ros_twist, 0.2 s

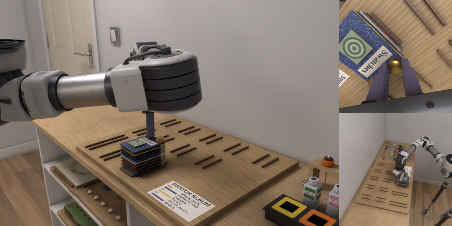R 617 16 110, 0 0 -100, 52 85 0, 21. Base. Camera 127 -674 448, 60 73 -32, 77 -64 -2

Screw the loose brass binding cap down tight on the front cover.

twist: {linear: {x: -0.001, y: -0.003, z: 0.000}, angular: {x: 0.00, y: 0.00, z: -2.25}}
gripper: {position: 0.000}
cmd_vel: {linear: {x: 0.000, y: 0.000}, angular: {z: 0.00}}
